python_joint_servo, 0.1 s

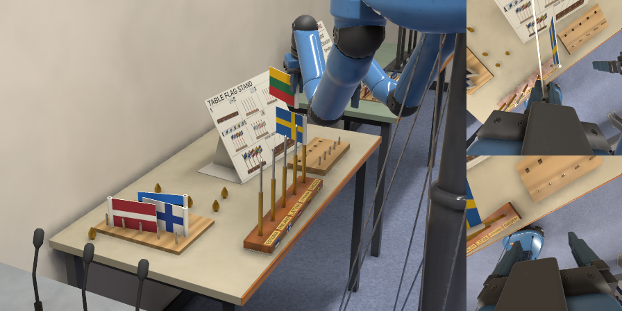R joints 20 21 95 0 -115 -20, 515 -372 1035, 1 0 -100, 0 -100 0, 94. L joints -37 36 92 -1 -112 7, 539 -126 1161, 24 -15 -96, -50 -87 1, 14. Torso joints 817. Base. Camera -833 1534 1865, 65 -65 -40, -71 -71 -1
right.servo_j([0.344, 0.360, 1.653, -0.001, -2.010, -0.344])
right.gripper.move(0.094)
left.servo_j([-0.647, 0.623, 1.610, -0.025, -1.955, 0.118])
left.gripper.move(0.014)
torso.move(0.817)
base.move(0.000, 0.000, 0.000)

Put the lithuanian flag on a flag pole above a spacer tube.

right.servo_j([0.344, 0.373, 1.621, 0.000, -1.997, -0.344])
left.servo_j([-0.643, 0.635, 1.577, -0.022, -1.940, 0.116])
left.gripper.move(0.000)
base.move(-0.017, 0.005, 0.027)
